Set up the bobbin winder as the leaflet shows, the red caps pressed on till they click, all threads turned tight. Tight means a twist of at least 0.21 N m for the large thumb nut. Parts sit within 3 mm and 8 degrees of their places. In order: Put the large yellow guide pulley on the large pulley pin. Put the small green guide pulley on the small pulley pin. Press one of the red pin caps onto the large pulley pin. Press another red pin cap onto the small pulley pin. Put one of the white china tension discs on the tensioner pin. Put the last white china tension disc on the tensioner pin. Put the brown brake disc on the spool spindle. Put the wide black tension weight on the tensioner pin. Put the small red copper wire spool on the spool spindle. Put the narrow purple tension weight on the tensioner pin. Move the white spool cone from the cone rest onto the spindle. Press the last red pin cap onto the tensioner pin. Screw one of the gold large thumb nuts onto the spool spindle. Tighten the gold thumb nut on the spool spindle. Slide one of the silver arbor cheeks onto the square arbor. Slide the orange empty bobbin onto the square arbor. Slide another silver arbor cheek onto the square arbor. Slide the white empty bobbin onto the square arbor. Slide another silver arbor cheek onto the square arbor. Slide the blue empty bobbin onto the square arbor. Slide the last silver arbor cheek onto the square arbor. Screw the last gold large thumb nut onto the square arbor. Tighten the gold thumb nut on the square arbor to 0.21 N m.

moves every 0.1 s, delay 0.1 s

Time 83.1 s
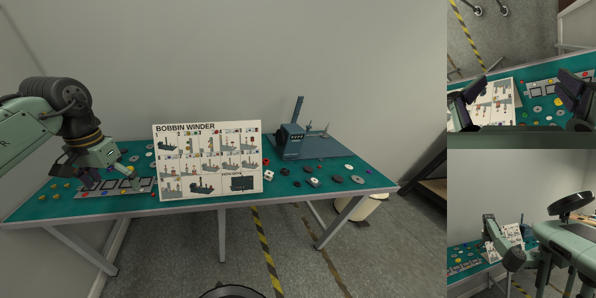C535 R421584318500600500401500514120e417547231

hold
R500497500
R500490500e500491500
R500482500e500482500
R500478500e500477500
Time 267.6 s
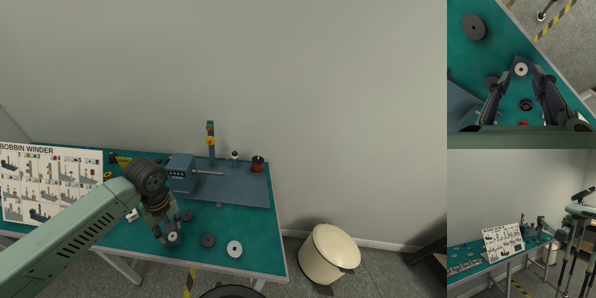C535 R453625308500600500421500439042e410575229

hold
hold
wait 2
R500499501
hold
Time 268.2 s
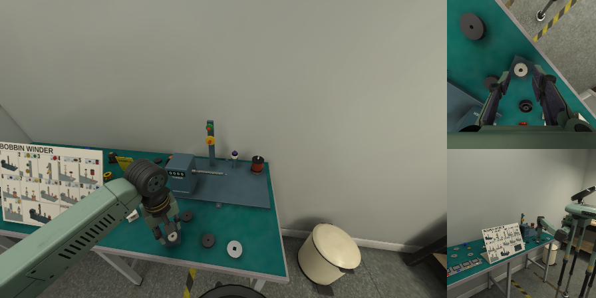C535 R453625308500600500421500439042e410575229

R500500501
hold
hold
R501508499500499499500
R502516498
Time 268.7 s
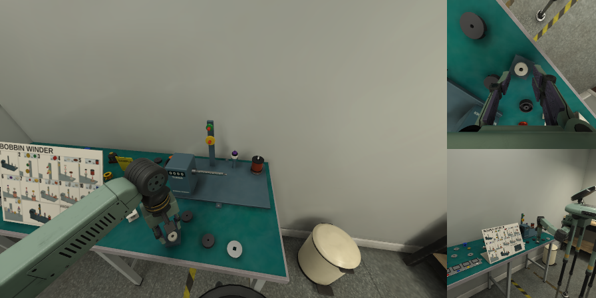C535 R453626308500600500421500439042e410576229

R502519498
R501515499
R500508500
hold
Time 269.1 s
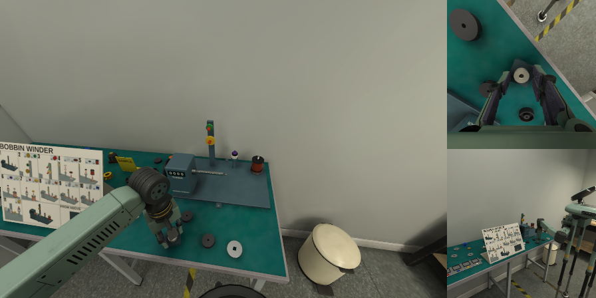C535 R454633307501600500421500438042e410579228

hold
R500500500500500500478
hold
hold
hold
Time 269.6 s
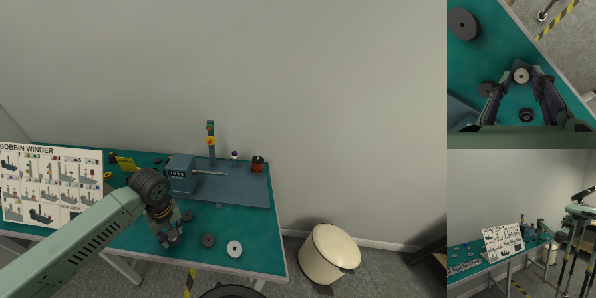C535 R454633307501600500421500438032e410579228

hold
hold
hold
R500500500500500500490
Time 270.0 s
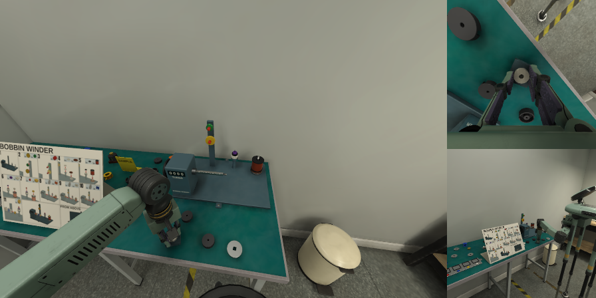C535 R454633307501600500421500438028e410579228

hold
hold
hold
hold
R500490500
